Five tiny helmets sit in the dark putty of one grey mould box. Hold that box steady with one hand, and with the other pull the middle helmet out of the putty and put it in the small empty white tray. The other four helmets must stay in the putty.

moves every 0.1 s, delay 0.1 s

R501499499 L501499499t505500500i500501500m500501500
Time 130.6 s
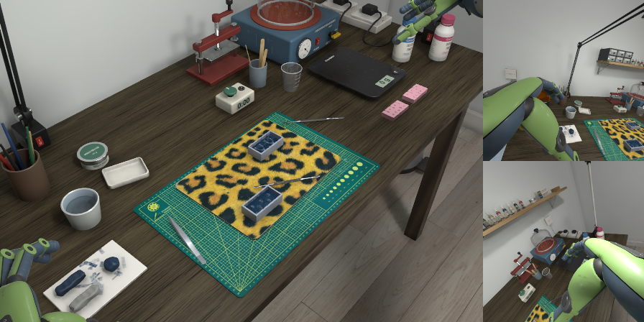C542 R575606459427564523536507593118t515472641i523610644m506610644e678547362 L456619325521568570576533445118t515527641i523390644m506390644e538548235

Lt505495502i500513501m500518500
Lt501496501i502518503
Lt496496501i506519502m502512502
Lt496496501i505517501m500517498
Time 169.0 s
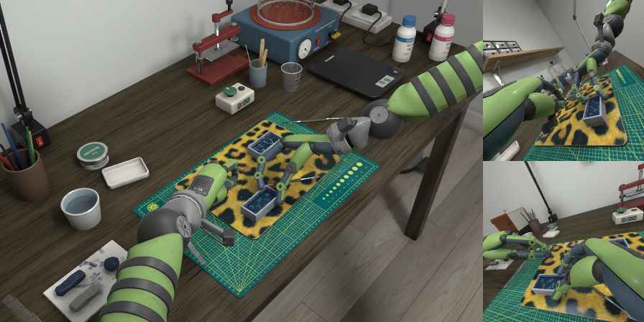C542 R514674418447564445428500569035t516518647i524566643m506571644e646593432 L489671411515585551478553418000t524419634i523410645m505477583e470630268

L464494512499479500500
L464496512499479500500
L464498512499479500500
L464499513498479501500t499500500i500503499
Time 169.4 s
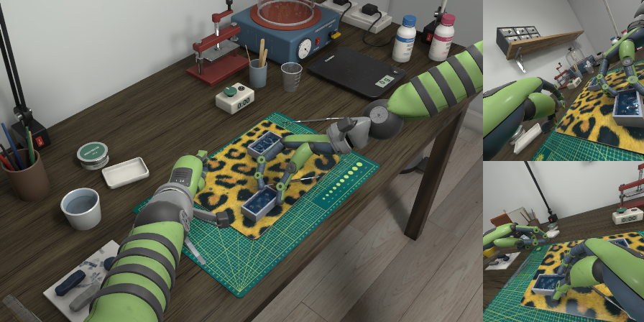C542 R514674418447564445428500569035t516518647i524566643m506571644e646593432 L476670415503586551499551414000t524418634i523411645m505477583e476608273

L463500513498479501500
L468500512499481501500
hold
L491500502
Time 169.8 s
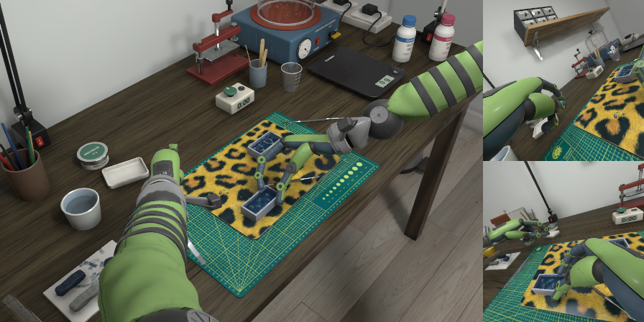C542 R514674418447564445428500569035t516518647i524566643m506571644e646593432 L464671419492587549519550415000t524419634i523411644m505477583e488590287

hold
hold
hold
R500499499500500500500 L500499499500500500500
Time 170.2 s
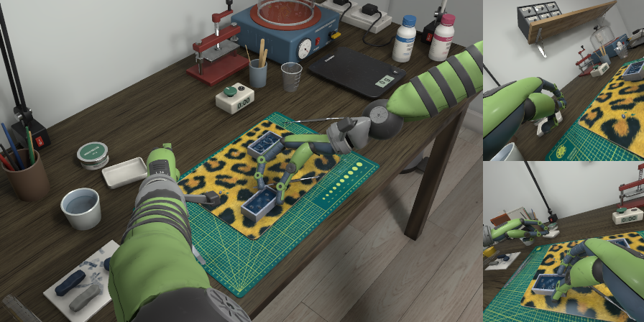C542 R514674418447564445428500569035t516518647i524566643m506571644e646593432 L462671420490587549521550416000t523419634i523411644m505477583e491588290

hold
hold
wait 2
Li500495500m499499505
hold
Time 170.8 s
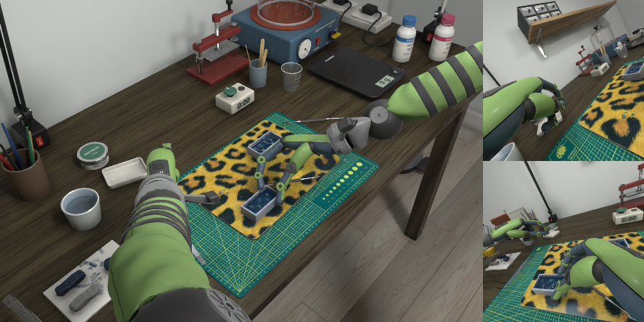C542 R514674418447564445428500569035t516518647i524566643m506571644e646593432 L462671420490587549521550416000t523419634i523411644m505477583e491588290

Li500497500m499499505
Lm500499505
Lm501498505
Lm501498505
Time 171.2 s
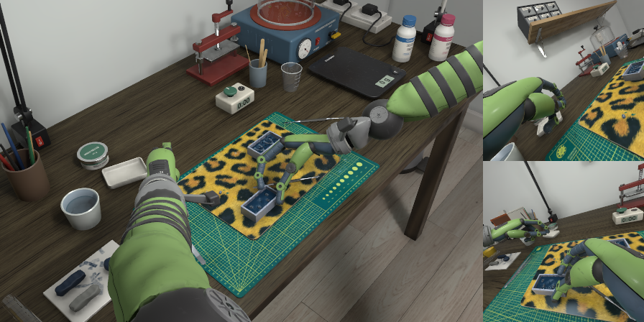C542 R514674418447564445428500569035t516518647i523566643m506571644e646593432 L462671420490587549521550416000t523418634i523407644m504476589e491588290

Lm500498505
Lm500498505
Lm500498505
Lm500498505
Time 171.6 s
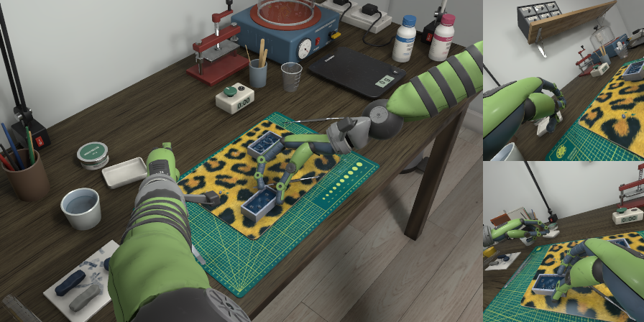C542 R514674418447564445428500569035t516518647i523566643m506571644e646593432 L462671420490587549521550416000t523418634i523407644m505473596e491588290

Lm500497505
Lm500497505
Lm500497505
Lm500497505
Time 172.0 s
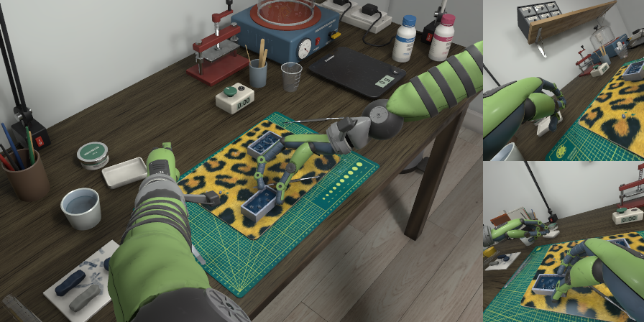C542 R514674418447564445428500569035t516518647i523566643m506571644e646593432 L462671420490587549521550416000t523418634i523407644m505470603e491588290

Rt500508500i499497499m500495498 L503499499500499500500m500497505
Rt500499500i500499500m500499500 L506499499500496500500m500497505
Ri500501500m500501500 L512499499500493500500m500496505
Rt500499500i500502500m500502500 L516498498500489501500m500496505
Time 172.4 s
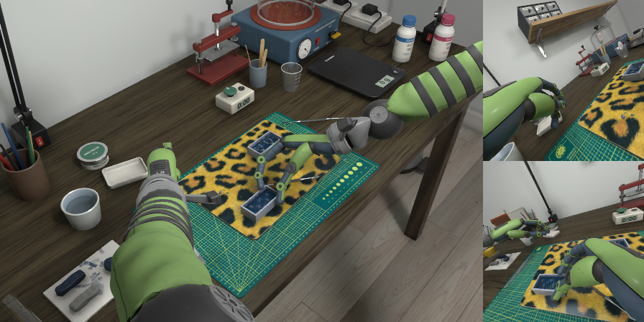C542 R514674418447564445428500569037t516517647i523566643m506572644e646593432 L463671420490587549522550416000t523418634i523407644m505466610e492586291

Rt500499500i500503500m500502500 L520498497501485501500m500496504
R501499500t500498500i500504500m500503500 L522498496501482501500m500496504
R502496500t500489499i500510500m500507499 L523498496500480501500m501496504
R503489502t500489499i499511500m500505499 L524498497500480502500m500496504
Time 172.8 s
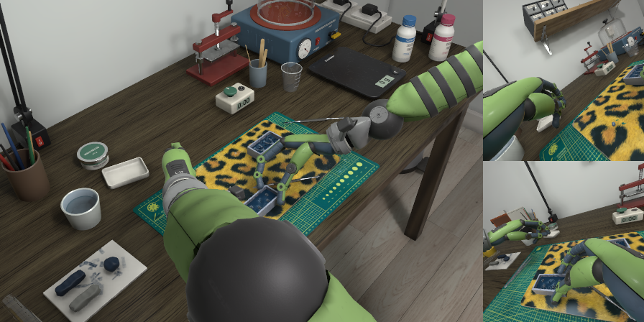C542 R514674418447564444428500569041t516515647i524569643m506574644e646593432 L468671419483586548534551421000t524418634i523407644m505461615e506576300

R505479504i500506501m500502500 L525498497500480502500m500496504
R509470508t499497499i500501500m500499500 L524498497500480502500m500495504
R516464514 L524499498500480501500m500495504
R526462521i500499500m500499500 L525500499500480501500m500495504
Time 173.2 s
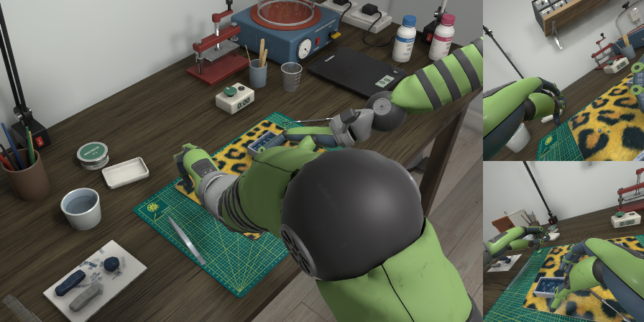C542 R516669419447564444428500569059t515505646i523579644m506579644e648590430 L475670418471586543550552431000t523418634i523407644m505455621e523569310

R534462528 L525501500500480502500m500495504
R541465532t500499500 L525501500500479502500m500495504
R545469535 L524502500500479502500m500495504
R548473535 L524502501500480501500t500501501m500495504
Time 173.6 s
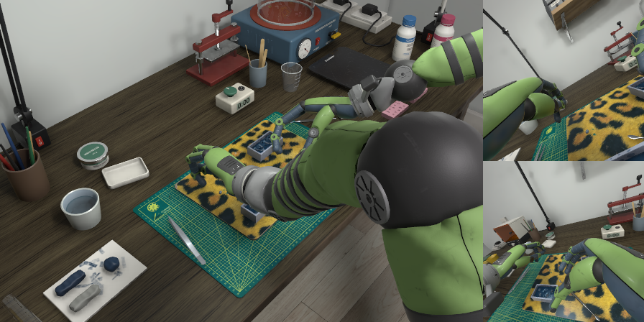C542 R526657428447564445428500569058t515505646i523578644m506578644e661585426 L483670418461585536564553444000t523418634i523407644m505449626e539568319

R547478534 L523502501500480501500t499502501m500494503
R545482532 L523502501500480501500t499503502m500494503
R541486529 L522502501500481501500m500494503
R535490525 L521502501500482501500m500494503
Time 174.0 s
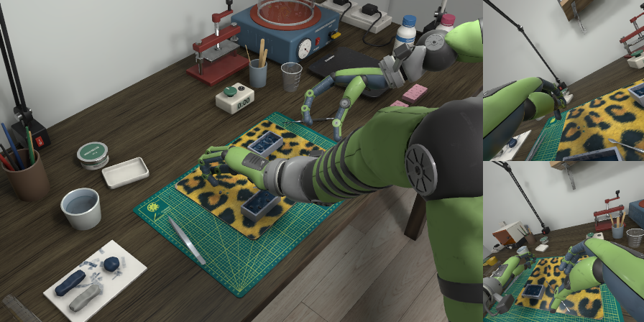C542 R541649440447564445428500569059t515504646i523578644m506578644e676586423 L490671418453584526575554461000t523420635i523407644m505441631e550570326

R527493519 L517502501500485501500t500499500m500494503
R519495513 L513501501500488501500t500499500m500494503
R511497507 L509501500500492500500m500494503
R505498503 L505500500500495500500m500494503
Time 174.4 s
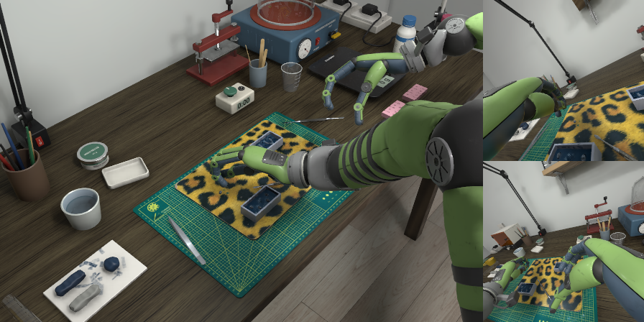C542 R552646448447564445428500569059t515504646i523578644m506578644e683588421 L496672418448584517580555475000t522421636i523407644m505433635e557574331

Lt500501500m500493502
Lm500493502
Lm500493502
Lm500493502
